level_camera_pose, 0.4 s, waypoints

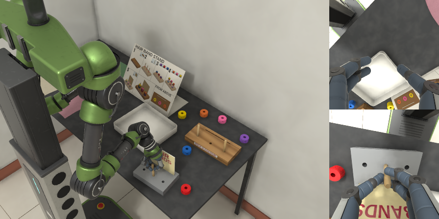R -56 1332 1002, 0 100 0, -88 0 48, 0, tips 0 -7 144, 12 9 146, -12 5 145. L -317 1221 1367, 0 100 0, -1 0 100, 50, tips 0 34 145, 12 -33 146, -12 -33 146. Base. Camera 2214, 0 69 73, 100 0 0
R486833500500600500412500548000t500500500i500500500m500500500 L421805592500600500499500600050t500500500i500500500m500500500 B500500500

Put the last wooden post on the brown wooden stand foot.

R489796504500600500408500539000t500506498i500494498m500497499
